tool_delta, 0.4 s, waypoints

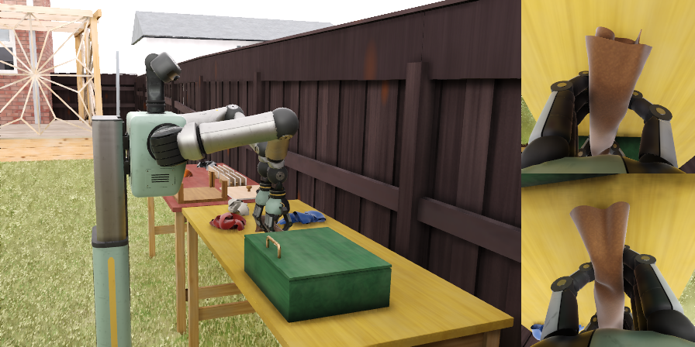R 71 556 1769, 2 100 1, -95 2 -32, 5, tips 0 -18 145, 23 4 146, 0 4 146, -23 4 147. L 31 555 1899, 1 100 1, 95 -1 32, 24, tips 0 26 144, 23 -12 145, 0 -16 146, -23 -15 146. Base. Camera 634, 0 18 98, 100 -1 0

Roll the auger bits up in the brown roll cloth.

R499445498505500500498t500501499i500499499m500499499r500499500 L501555498495500500485t500486496i500504499m500508497r500507498 B500500500
